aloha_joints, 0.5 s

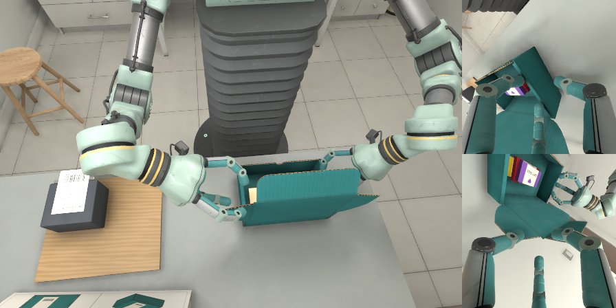R joints 40 21 -9 96 115 -115 -4, 559 -111 226, 21 80 -56, 12 55 83, 53, tips 0 -36 146, 31 14 146, -29 17 146. L joints 45 41 -48 98 109 -98 -17, 485 160 77, 0 -48 -88, -1 88 -48, 58, tips 0 37 146, 32 -18 147, -32 -18 146. Torso joints 433. Base. Camera 708 -139 697, -46 5 -89, 10 100 1
[0.780, 0.712, -0.840, 1.718, 1.910, -1.717, -0.298, 0.41, 0.000, 0.037, 0.146, 0.032, -0.018, 0.147, -0.032, -0.018, 0.146, 0.702, 0.359, -0.159, 1.672, 2.001, -2.016, -0.071, 0.38, 0.000, -0.036, 0.146, 0.031, 0.014, 0.146, -0.029, 0.017, 0.146, 0.433, 0.000, 0.000, 0.000]

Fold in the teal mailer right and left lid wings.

[0.776, 0.709, -0.846, 1.721, 1.891, -1.718, -0.293, 0.39, 0.000, 0.037, 0.146, 0.032, -0.014, 0.147, -0.032, -0.017, 0.147, 0.746, 0.405, -0.242, 1.768, 1.871, -2.073, 0.068, 0.41, 0.000, -0.037, 0.146, 0.032, 0.019, 0.146, -0.032, 0.019, 0.146, 0.432, 0.000, 0.000, -0.001]
